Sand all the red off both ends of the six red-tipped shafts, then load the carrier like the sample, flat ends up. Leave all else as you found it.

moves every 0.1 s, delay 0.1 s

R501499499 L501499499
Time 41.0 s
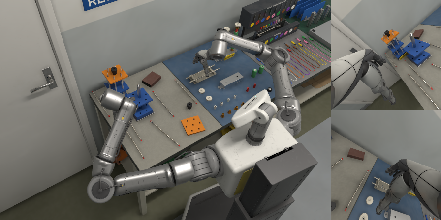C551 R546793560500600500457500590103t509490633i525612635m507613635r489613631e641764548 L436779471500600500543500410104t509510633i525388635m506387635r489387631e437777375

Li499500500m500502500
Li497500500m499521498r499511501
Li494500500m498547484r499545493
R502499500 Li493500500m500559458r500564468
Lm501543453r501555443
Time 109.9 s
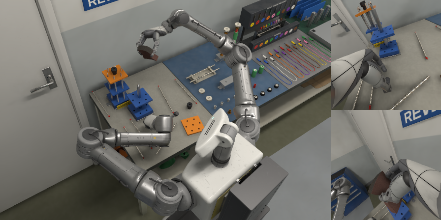C551 R473739530475556421405500531036t513519635i525573636m507571636r489571632e585747532 L485828484515597517577500436009t517467622i518432624m507453580r489456571e421765417

L484492508501510500500
L481491508500515500500
L484493506500518500500
L488496503500520500500
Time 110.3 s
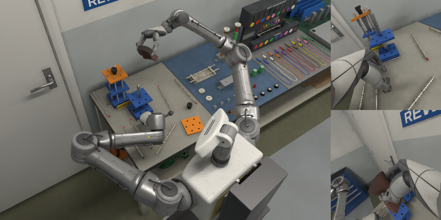C551 R472739530475556421405500531036t513519635i525573636m507571636r489571632e585747532 L480826487517597515566500425009t517467622i518432624m507453580r489456571e417763411

L492498500501520500500e489496476
L495499499501520500500e491496479
L496499499500520500500
L496499499500520500500
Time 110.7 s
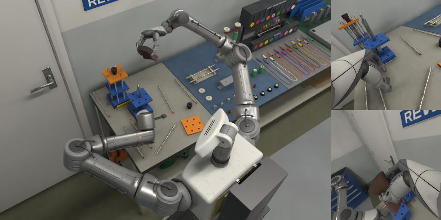C551 R473739530475556421405500531036t513519635i525573636m507571636r489571632e585747532 L477825487520598509539500408009t517467622i518432624m507453580r489456571e411761399

L496499498500520500500
L496499498500520499500
L496499499500520499500
L495499499501520500500
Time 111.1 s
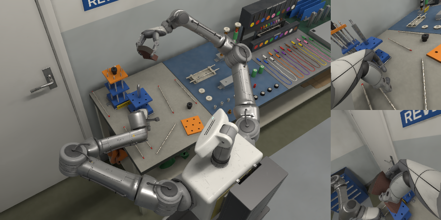C551 R472739530475556421405500531036t513519635i525573636m507571636r489571632e585747532 L475825487522597503515500401009t517467622i518432624m507453580r489456571e410759395

L496499499501520500500e502483496
L496499499500520500500
L496499499500520500500
L497499499500520500500
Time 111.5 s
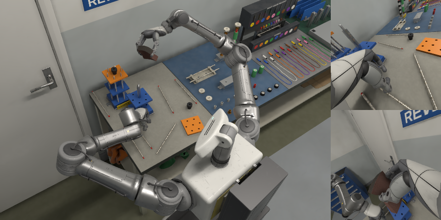C551 R472739530475556421405500531036t513519635i525573636m507571636r489571632e585747532 L473825487522598497486500401009t517467622i518432624m507453580r489456571e410752392

L496499499500519501500
L496499499500520501500
L496499498500520501500
L496499497500520500500
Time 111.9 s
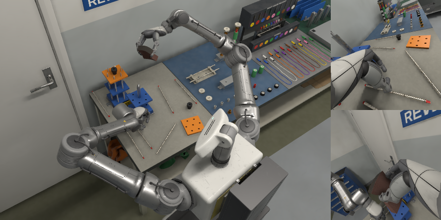C551 R473739530475556421405500531036t513519635i525573636m507571636r489571632e585747532 L471826487520598491459500409009t517467622i518432624m507453580r489456571e414743395

L495501494500520500500
L491503488500521500500
L486506481500521500500
L478510472500520500500
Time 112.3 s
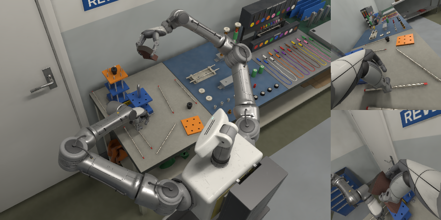C551 R472739530475556421405500531036t513519635i525573636m507571636r489571632e585747532 L467827482516598486432501426009t517467622i518432624m507453580r489456571e411753394

L473514466500520501500
L473514466500518501500e492518483
L477511471499515500500
L486507482499509500500
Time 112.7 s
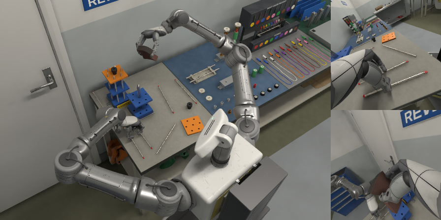C551 R472739530475556421405500531036t513519635i525573636m507571636r489571632e585747532 L458832471512598484418501443009t517467622i518432624m507453580r489456571e407759387

L494503492
hold
hold
hold
hold
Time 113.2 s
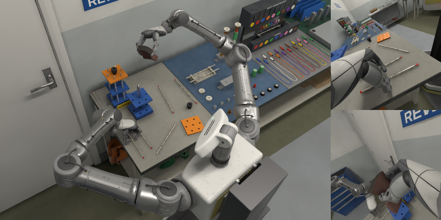C551 R472739530475556421405500531036t513519635i525573636m507571636r489571632e585747532 L456833468511598482415500448009t517467622i518432624m507453580r489456571e406761385

hold
L501499500
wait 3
L502507500
L502514500
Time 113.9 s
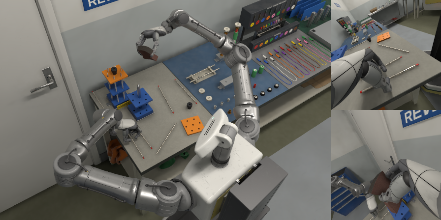C551 R472739530475556421405500531036t513519635i525573636m507571636r489571632e585747532 L456833468511598482415500448009t517467622i518432624m507453580r489456571e407761385

L502518500
L501515500
L501512499
L501510499
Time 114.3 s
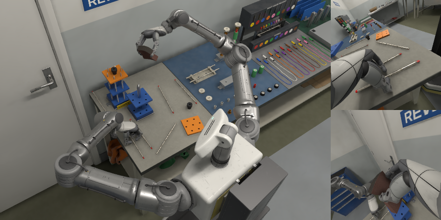C551 R472739530475556421405500531036t513519635i525573636m507571636r489571632e585747532 L456839469511598482415500448009t517467622i518432624m507453580r489456571e406765386

L501506499
Lt500499500
hold
Lt500499501
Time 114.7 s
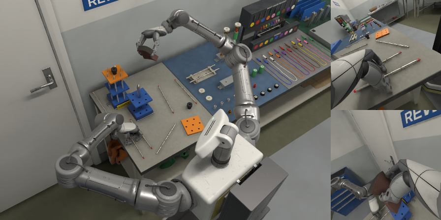C551 R473739530475556421405500531036t513519635i525573636m507571636r489571632e585747532 L456841469511598483415500448009t517468621i518432623m507453580r489456571e406766387

Li499499501
Li499498502
Lt500499502
hold
hold
Li499498502
hold
hold
Li499497503
Lt500500502
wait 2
Li499496502
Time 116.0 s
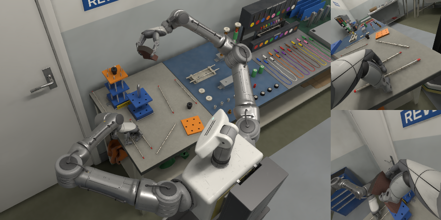C551 R472739530475556421405500531036t513519635i525573636m507571636r489571632e585747532 L456841469511598483415500448008t517466622i518432623m507453580r489456571e406766386

hold
hold
hold
Li499496502
hold
Li499495502
Lt500501501
hold
hold
hold
hold
hold
Li498495503
Lt499502502
hold
Li498494503
hold
hold
hold
hold
hold
hold
Li498493502
Lt499503501
hold
hold
Li498494503
hold
hold
Lt499503502i498493504
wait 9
Li498492504
hold
Lt499504502
hold
hold
Lt500498501i500501502
Lt501495500i501504500
Li501505500
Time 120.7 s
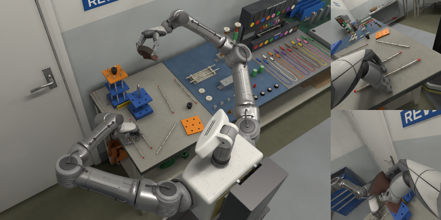C551 R473739530475556421405500531036t513519635i525573636m507571636r489571632e585747532 L456840469511598483415501448007t517466622i518433624m507453580r489456571e406766386

Lt501495500i501505500
Lt501496501i500504501
Li500503501
Lt501497501i500503501
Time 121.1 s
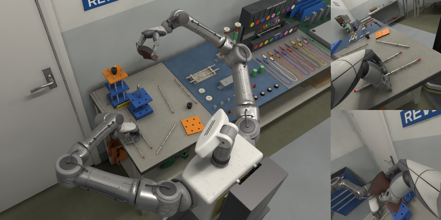C551 R473739530475556421405500531036t513519635i525573636m507571636r489571632e585747532 L456841469511598483415501448000t518461622i519438623m507453580r489456571e406766387

Lt501496501i500504501
Lt500499501i500501501
Lt500496498i500504498m500500499r500500499
Lt500497498i500503498m500500498r500500498
Lt500495499i500504499
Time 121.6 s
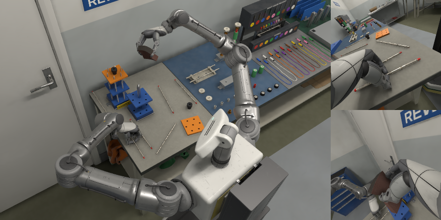C551 R473739530475556421405500531036t513519635i525573636m507571636r489571632e585747532 L456841469511598483415501448000t518459622i519440623m507453580r489456571e406766387

Lm500500498r500500498
hold
hold
R490498493 L500500497
R481496488501500500500 L500495497e501494503
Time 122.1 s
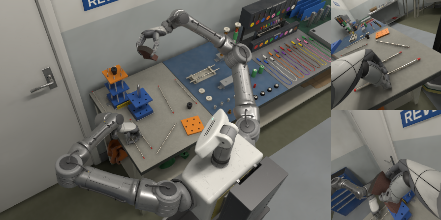C551 R473739530475556421405500531036t513519635i525573636m507571636r489571632e585747532 L456841469511598483415501448000t518459621i519441623m507453577r489456568e406766387

R475495484 L500487498e501491501
R477494485502501500500 L501477499500501500500i501505498m500500499
R486497489 L501464502502504501500t500494498i501506498r500500499
L500454506504508502500t500493497i501506497m500500498r500499498
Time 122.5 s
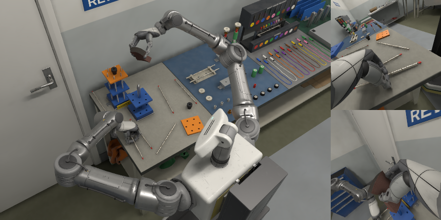C551 R464738525475557422405500531036t513519635i525573636m507571636r489571632e578745532 L456836468511598482415500448000t518458622i519441623m507453577r489456568e407763386

L500452509506512503500t500492497i501507497e505481509
L500454512508515504500t501491497i502508496m500500498e506483512
L498455513509517504500t501490496i502509495r500500499e507484514
L498456512508517503500t501489496i502510495
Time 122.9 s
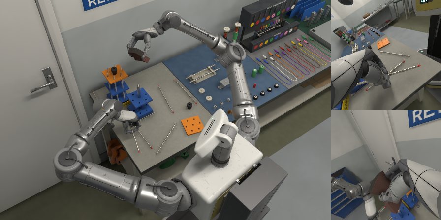C551 R462738524474557422405500531036t513519635i525573636m507571636r489571632e578745531 L456818472505599489408500462000t518458623i519441624m507453575r489455567e408755388

L498456512509517502500t501489495i502511494
L498457512509517502500t501488495i502512494
L498457512509517501500t501488495i502513493e508490515
L498456513509517501500t501487494i501514492m500500499r500500499e510488518
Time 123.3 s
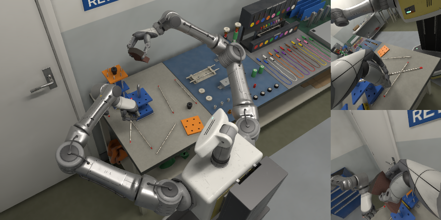C551 R462738524474557422405500531036t513519635i525573636m507571636r489571632e578745531 L454800478500600502401500485000t518457623i521441624m507453574r489455566e411750392

L498456513509516500500t501486494e510489518
L497457512509516500500t501485494i499515491e511490520
L497457512509517499500t502484493i499516490m500500499e512490520
L497458512509517499500t502484492i499517489e513492520
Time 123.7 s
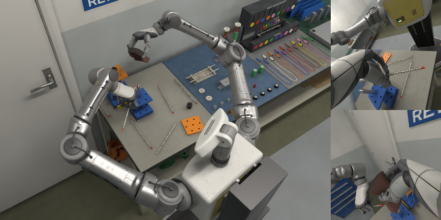C551 R462738524474557422405500531036t513519635i525573636m507571636r489571632e578745531 L453783484502599515400500509000t518457623i524441625m507453573r489455565e414745399

L497462510508514498500t502483492r500499499e513491521
L498469508506511498500t503482491i503518488m500500499
L499481504504507499500t503481491i503519488
Lt503480490r500500499
